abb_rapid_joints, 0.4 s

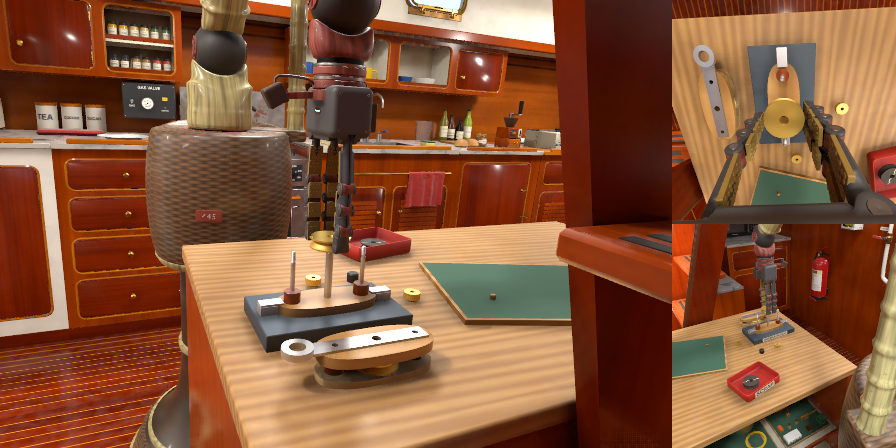R joints -21 34 27 70 0 48 -88, 673 242 127, 0 0 -100, -95 -31 0, 52. Torso joints 328. Base. Camera 1246 190 285, -96 10 -25, 9 99 6
MoveAbsJ [-20.6,34.3,27.3,70.2,-0.2,47.6,-87.5], vmax, fine, tool0;
g_MoveTo 51.7;
Set_torso [328.4];
Set_base [0.0,0.0,0.0];

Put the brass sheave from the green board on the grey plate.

MoveAbsJ [-20.6,35.0,27.7,70.0,-0.1,46.7,-87.5], vmax, fine, tool0;
g_MoveTo 42.1;
Set_base [0.1,0.0,0.0];
